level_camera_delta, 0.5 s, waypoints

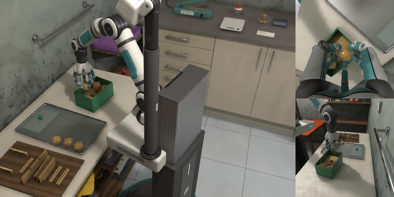R -362 1055 1476, 2 99 -11, -76 8 64, 42, tips 0 -29 147, 27 -9 146, 18 24 147, -17 23 146, -27 -9 146. Base. Camera 1223, 0 62 79, 100 0 0

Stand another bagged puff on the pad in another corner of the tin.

R520513527498496500485t500503499i498500499m497497498r501498499l504502499 B500500500
